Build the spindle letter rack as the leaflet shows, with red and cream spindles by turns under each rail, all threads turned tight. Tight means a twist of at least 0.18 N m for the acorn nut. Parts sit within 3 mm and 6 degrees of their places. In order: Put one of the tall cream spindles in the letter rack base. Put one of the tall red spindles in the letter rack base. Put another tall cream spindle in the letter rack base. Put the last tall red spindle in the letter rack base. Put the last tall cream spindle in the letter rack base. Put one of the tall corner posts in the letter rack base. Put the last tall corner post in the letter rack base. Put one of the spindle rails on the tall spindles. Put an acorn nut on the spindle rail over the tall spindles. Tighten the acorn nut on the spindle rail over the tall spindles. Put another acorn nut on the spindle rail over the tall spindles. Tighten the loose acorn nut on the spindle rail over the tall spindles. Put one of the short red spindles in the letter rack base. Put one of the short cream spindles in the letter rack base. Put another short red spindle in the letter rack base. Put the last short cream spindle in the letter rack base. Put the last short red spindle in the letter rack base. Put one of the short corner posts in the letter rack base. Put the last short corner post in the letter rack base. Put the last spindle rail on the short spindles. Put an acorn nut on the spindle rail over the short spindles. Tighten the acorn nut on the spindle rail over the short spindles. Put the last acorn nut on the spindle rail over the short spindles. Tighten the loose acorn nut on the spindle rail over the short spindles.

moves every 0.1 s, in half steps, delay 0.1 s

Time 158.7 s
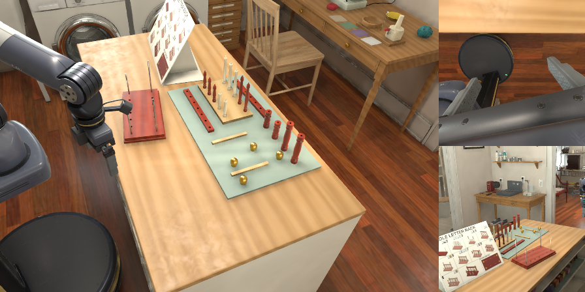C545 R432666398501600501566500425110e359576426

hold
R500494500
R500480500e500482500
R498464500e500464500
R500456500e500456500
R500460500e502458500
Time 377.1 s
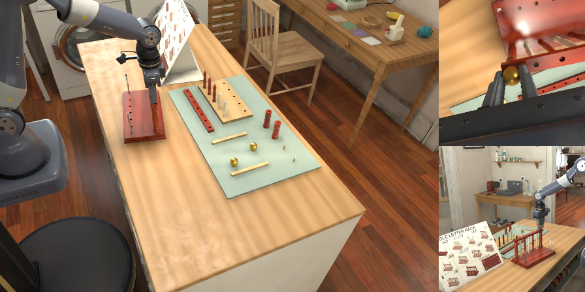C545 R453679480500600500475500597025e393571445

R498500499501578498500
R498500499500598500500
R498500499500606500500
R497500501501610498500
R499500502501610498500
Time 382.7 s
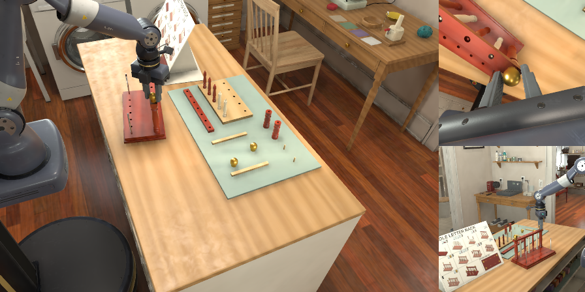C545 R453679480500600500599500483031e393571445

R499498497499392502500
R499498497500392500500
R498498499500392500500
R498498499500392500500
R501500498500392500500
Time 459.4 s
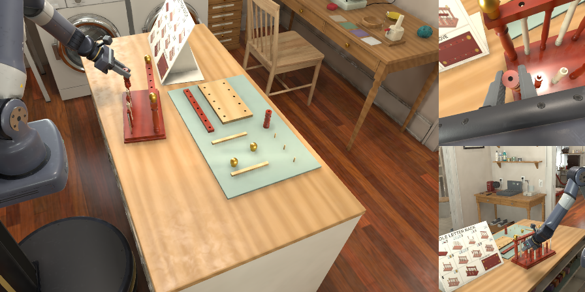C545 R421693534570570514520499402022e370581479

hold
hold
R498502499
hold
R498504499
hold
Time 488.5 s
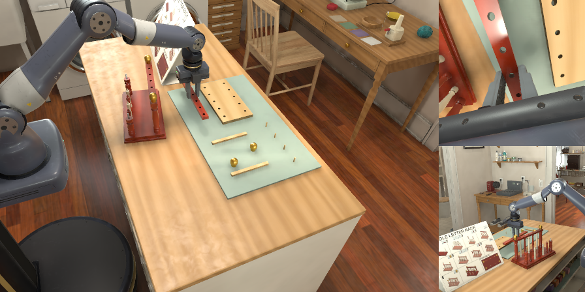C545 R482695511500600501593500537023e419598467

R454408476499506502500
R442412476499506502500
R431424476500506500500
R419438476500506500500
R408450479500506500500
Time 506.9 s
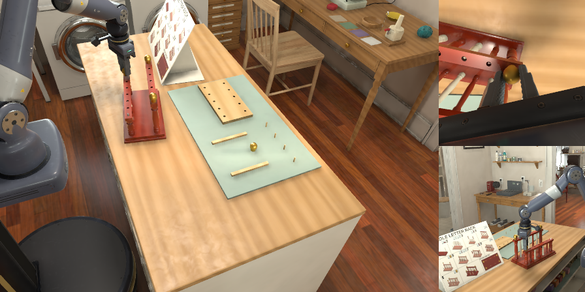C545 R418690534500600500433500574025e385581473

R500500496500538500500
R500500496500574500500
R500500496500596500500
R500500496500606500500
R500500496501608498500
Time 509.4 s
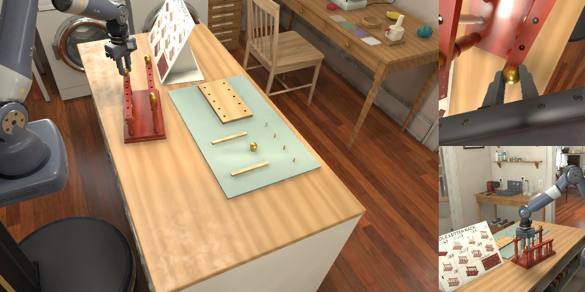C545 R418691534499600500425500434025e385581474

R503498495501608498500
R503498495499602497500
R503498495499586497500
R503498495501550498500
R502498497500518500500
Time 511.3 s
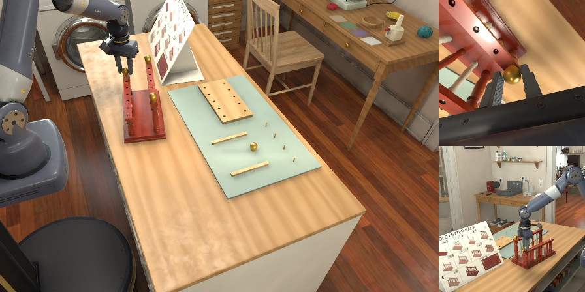C545 R418691534499600500401499511031e386581474

R499498497500396500500
R499498497500392500500
R499498497500392500500
R499498497500392500500
R499498497500392500500
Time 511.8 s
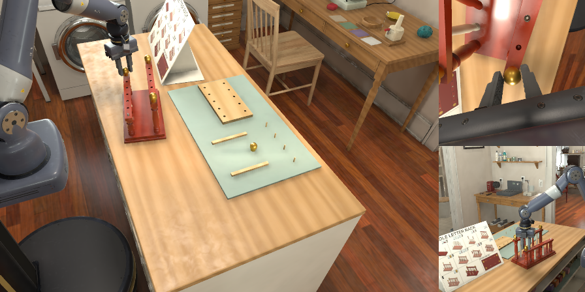C545 R418691534500600500436500423031e385581473

R499500497500392500500
R501500498499392502500
R501498498499392502500
R499498497500392500500
R499498497500390500500
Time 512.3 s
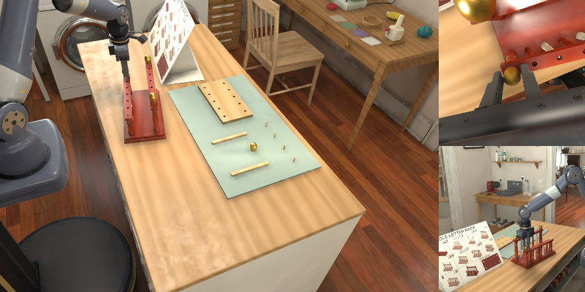C545 R418691534500600500533500406031e386581474

R499498497500392500500
R499500497500392500500
R499498497500390500500
R499498497498392499500
R499498497498394499500
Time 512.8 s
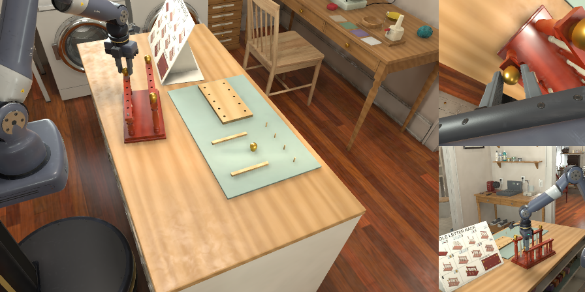C545 R418691534500600500600500491031e385581473

R499498497499390502500
R501498498499390502500
R501500498500392500500
R499500497500390500500
R499498497500392500500
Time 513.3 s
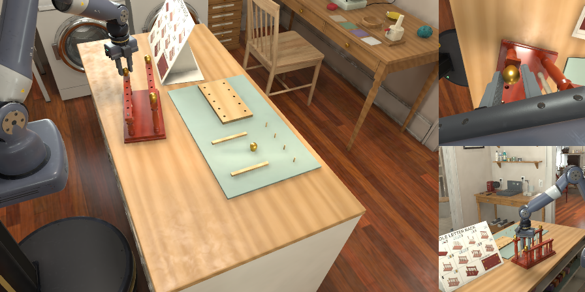C545 R418691534500600500558500582031e385581474

R499498497500394500500
R499498497500394500500
R499498497499392502500
R501498498499394502500
R501498498500402500500
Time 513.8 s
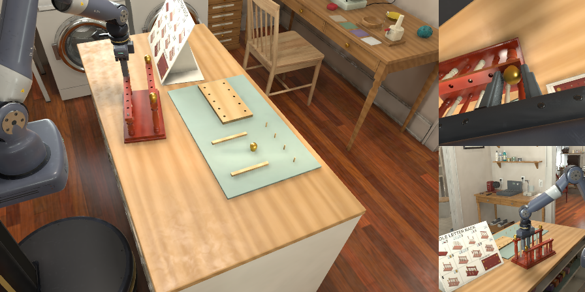C545 R418691534500600500470500595031e385581474

R499498497500436500500
hold
R499500497500496500500
R499500497500500500469
R499498497
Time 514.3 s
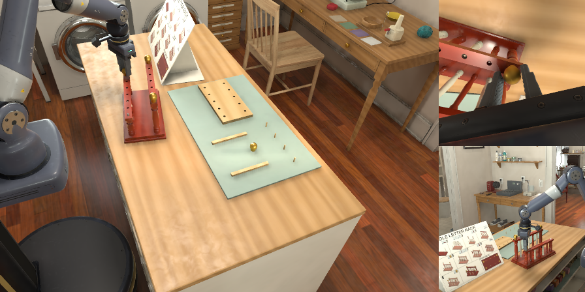C545 R418691534500600500428500570031e385581474

hold
hold
R501498498501502498500
R501498498501534498500
R501498498500574500500
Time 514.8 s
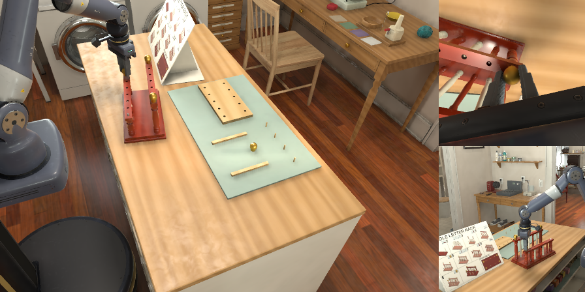C545 R418691534500600500429500570025e385581474

R501498498501596498500
R501498498501604498500
R501498498501608498500
R501498498501608498500
R501498498501608498500
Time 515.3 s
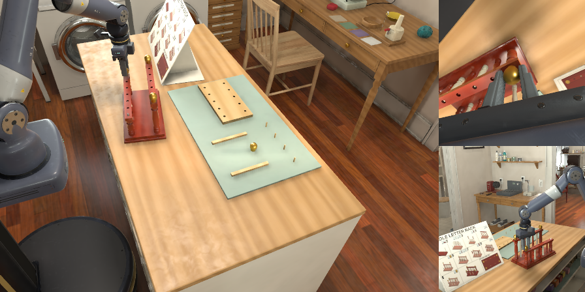C545 R418691534500600500509500600025e385581474

R501498498501610498500
R501498498501608498500
R501498498501608498500
R501498498501610498500
R501498498501608498500
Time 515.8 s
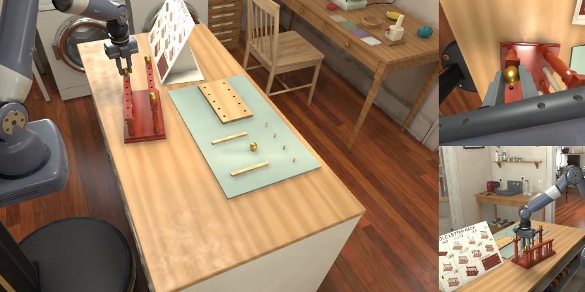C545 R418691534500600499590501543025e385581474

R501498498501610498500
R501498498502610497500
R501498498502608497500
R501498498501606498500
R501498498501606498500
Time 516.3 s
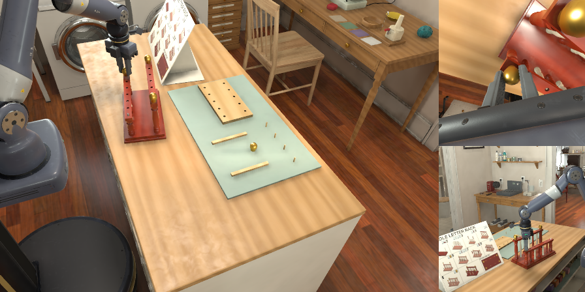C545 R418691534500600500583500444025e385581474

R501498498501610498500
R501498498501610498500
R501498498501608498500
R501498498501610498500
R501498498501608498500
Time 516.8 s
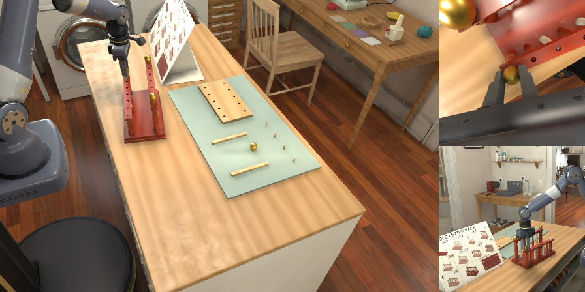C545 R418691534500600500484500401025e385581474

R501498498501606498500
R501498498501608498500
R501498498501608498500
R501498498501608498500
R501498498501604498500
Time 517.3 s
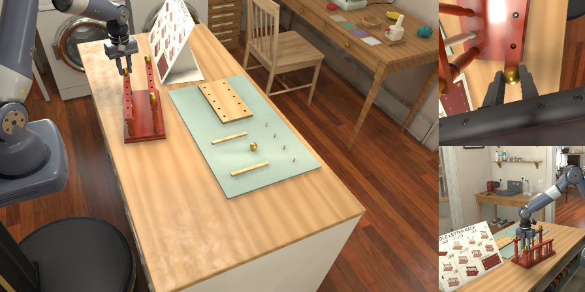C545 R418691534500600500411500454025e385581474

R501498498501596498500
R501498498501564498500
R501498498501524498500
hold
hold
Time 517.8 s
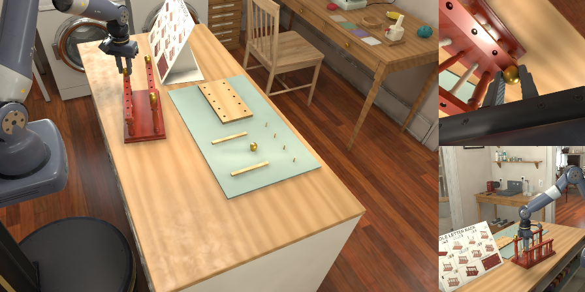C545 R418691534499600500402499521025e386581474

R501498498501500498510
R501498498501500498506
hold
hold
R499498497500484500500
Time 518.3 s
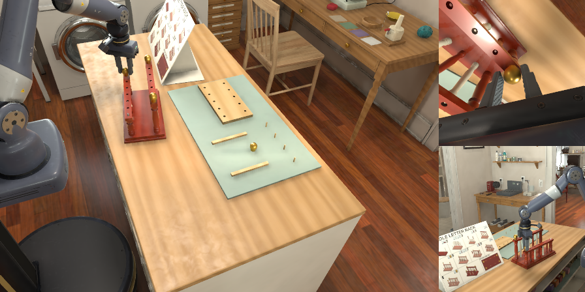C545 R418691534500600500402500521031e385581474

R499498497500446500500
R499498497500414500500
R499500497500398500500
R499500497500394500500
R499498497497392501500
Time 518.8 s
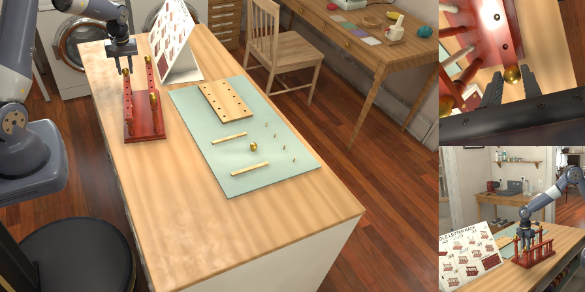C545 R418691534500600500411500455031e385581474

R499498497497392501500
R499498497500392500500
R500498496502394501500
R500498496499392502500
R501500498499390502500
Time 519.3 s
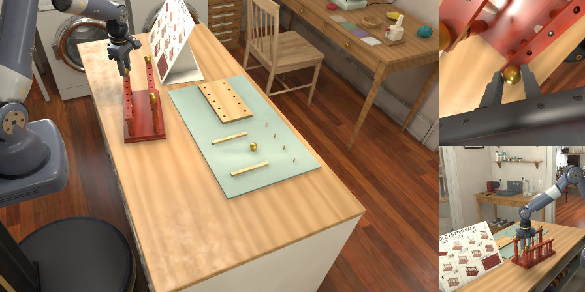C545 R418691534500600500492500400031e385581474

R500500500500392500500
R499498497500392500500
R499496497500390500500
R499498497500394500500
R499500497499392502500
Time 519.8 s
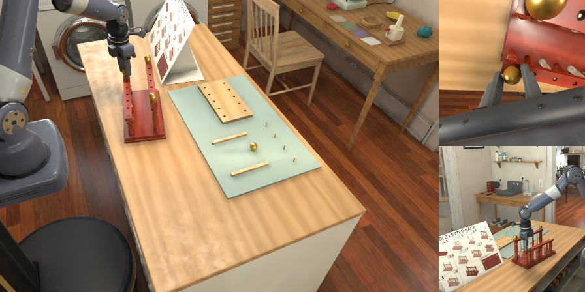C545 R418691534500600500582500443031e385581474

R499498497499390502500
R499498497500392500500
R499498497500394500500
R499498497500392500500
R501500498500390500500
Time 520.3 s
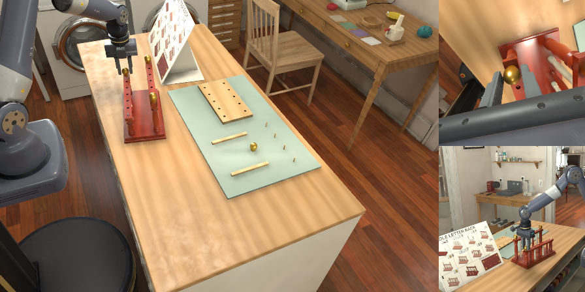C545 R418691534500600500595500531031e385581474

R499498497500392500500
R499498497500392500500
R499498497500390500500
R501498498500392500500
R501498498500392500500
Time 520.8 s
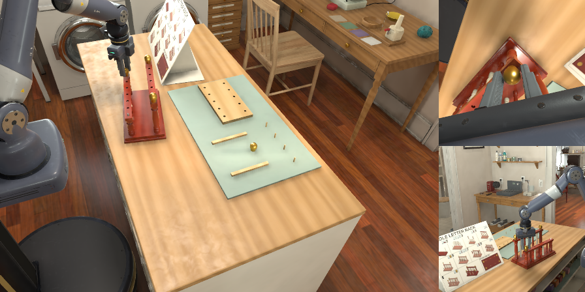C545 R418691534500600500520500598031e385581474

R499500497500394500500
R500500496500398500500
R499498497500416500500
R499498497500456500500
hold
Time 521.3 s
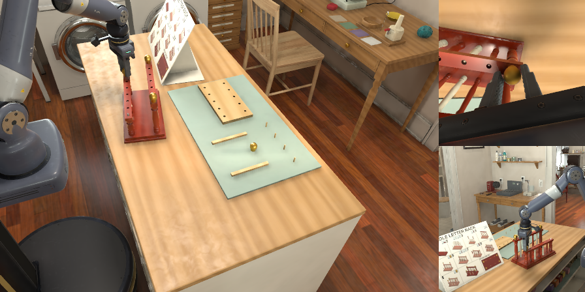C545 R418691534500600500433500574031e385581473

hold
R499498497500500500469
hold
hold
hold
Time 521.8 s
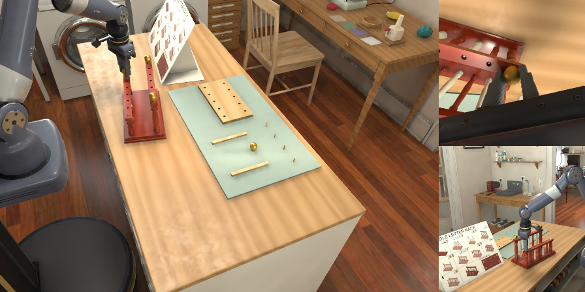C545 R418691534500600500429500570025e385581474

R501498498500516500500
R501498498500554500500
R501498498500586500500
R501498498501602498500
R501498498501606498500
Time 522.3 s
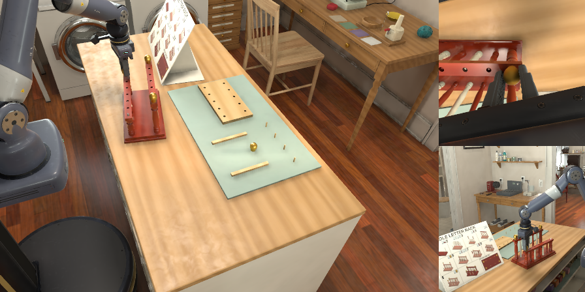C545 R418691534500600500459500591025e385581474

R501498498501606498500
R501498498501610498500
R501498498501608498500
R501498498501608498500
R500498496501608498500
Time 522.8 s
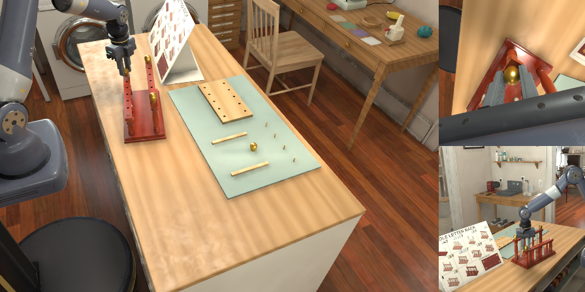C545 R418691534500600500557500582025e385581474

R500498496501610498500
R500498496501608498500
R500498496501608498500
R500498496501608498500
R499498497501608498500
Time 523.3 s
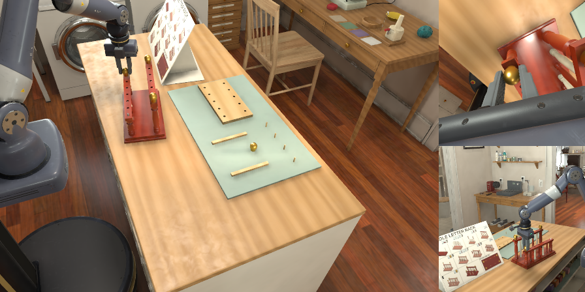C545 R418691534500600500600500493025e385581474

R499498497501610498500
R499498497501608498500
R499498497501608498500
R499498497501608498500
R499498497501606498500
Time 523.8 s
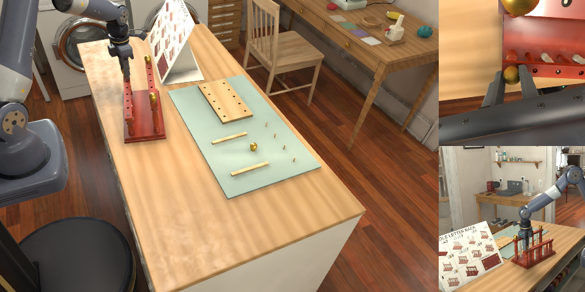C545 R418691534500600500544500410025e385581474

R499498497500610500500
R499498497500608500500
R499498497501610498500
R499498497501608498500
R499498497501610498500
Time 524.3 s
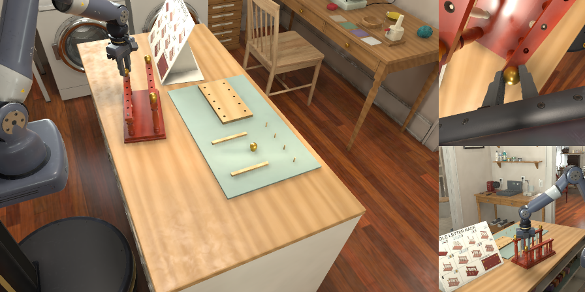C545 R418691534500600500437500422025e385581474

R499498497501608498500
R499498497501606498500
R499498497501602498500
R501498498501582498500
R501498498501544498500
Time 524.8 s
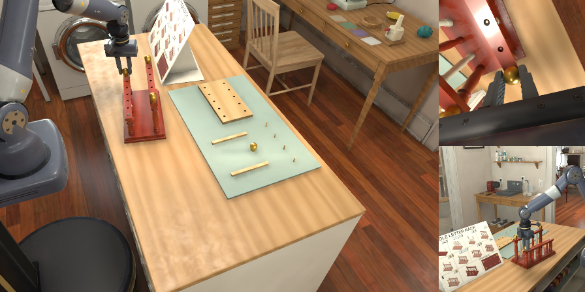C545 R418691534499600500400499502025e386581474

hold
hold
R501498498501500498510
R501498498501500498506
hold
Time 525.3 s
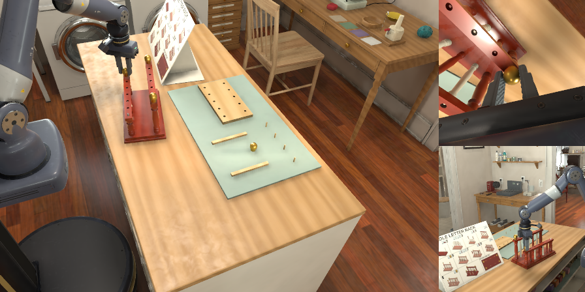C545 R418691534499600500402499522029e386581474

hold
R499498497500496500500
R499498497500466500500
R499500497500428500500
R499500497500404500500
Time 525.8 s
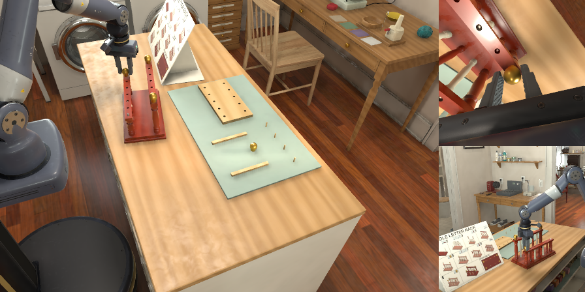C545 R418691534500600500400500494031e385581474

R499498497500394500500
R499498497500394500500
R499498497499392502500
R499498497499392502500
R501500498500390500500
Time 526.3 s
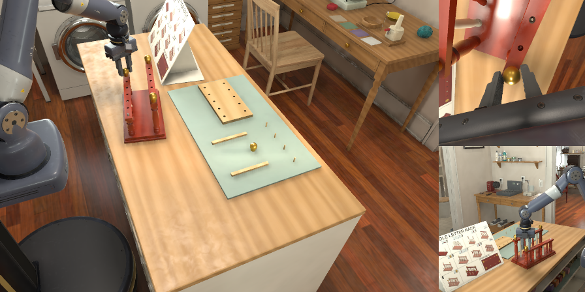C545 R418691534500600500453500412031e385581474

R499500497500392500500
R499498497499392502500
R499498497499392502500
R499498497500392500500
R499498497500392500500
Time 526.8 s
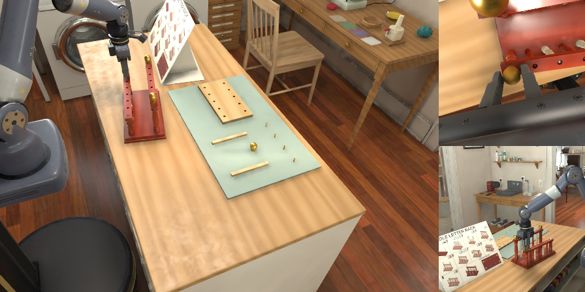C545 R418691534500600500543500410031e385581474

R499498497500394500500
R501500498500392500500
R501498498499392502500
R499498497499390502500
R499498497500390500500
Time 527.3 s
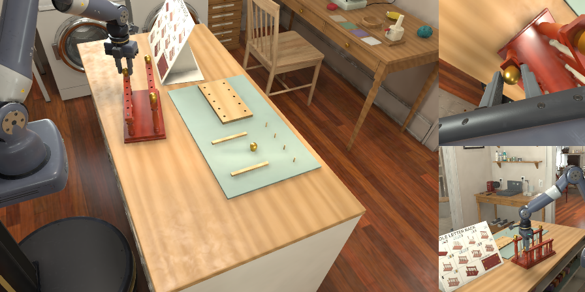C545 R418691534500600500600500491031e385581474

R499498497500392500500
R499498497500392500500
R499500497500390500500
R499498497500392500500
R499498497500392500500
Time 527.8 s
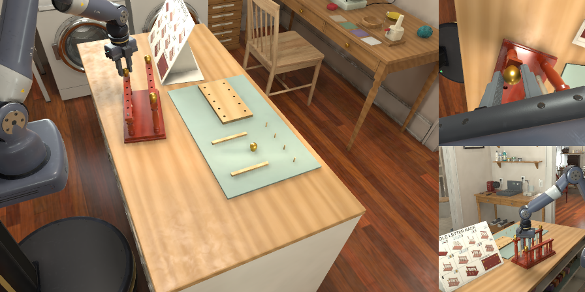C545 R418691534500600500550500587031e385581474

R501498498500392500500
R501500498500390500500
R499500497500392500500
R499498497500396500500
R499498497500402500500
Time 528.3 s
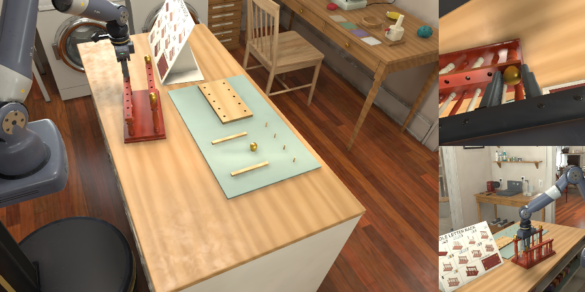C545 R418691534500600500460500592031e385581474

R499498497500436500500
R499498497500476500500
hold
R501498498500500500469
hold
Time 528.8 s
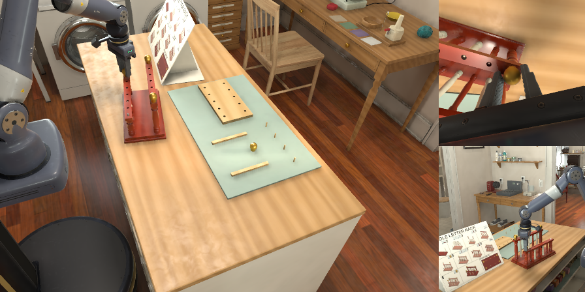C545 R418691534500600500428500570031e385581474

hold
hold
R499500497500504500500
R499500497500534500500
R499500497500572500500
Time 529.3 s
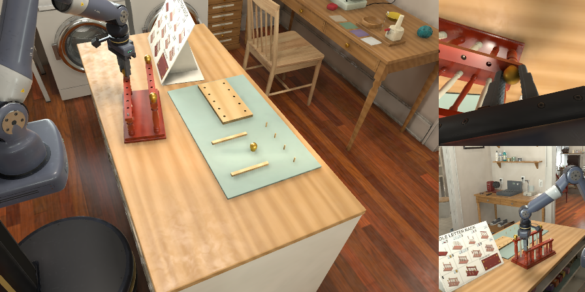C545 R418691534500600500432500573025e385581474

R499500497500596500500
R499500497501604498500
R499500497501610498500
R499500497500608500500
R499500497500610500500
